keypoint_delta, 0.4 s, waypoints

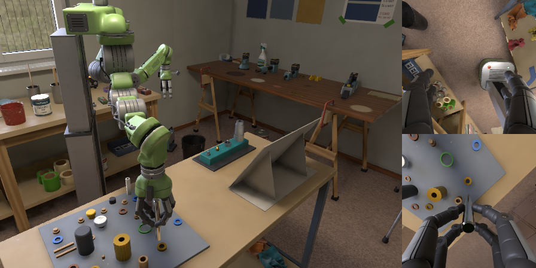R -110 567 620, 1 100 -1, 100 -1 -8, 10, tips 19 -14 146, 18 13 146, -18 6 143, -18 -6 144. L -207 583 1778, 0 100 0, 25 0 -97, 126, tips 18 74 147, 18 -74 147, -18 -74 147, -18 74 147. Base. Camera 751, 1 44 90, 100 -2 0

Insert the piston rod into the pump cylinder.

R592464569510500501489500503t500509496i500487495m500495498r500504498 L501500500500500500500501500 B500500500
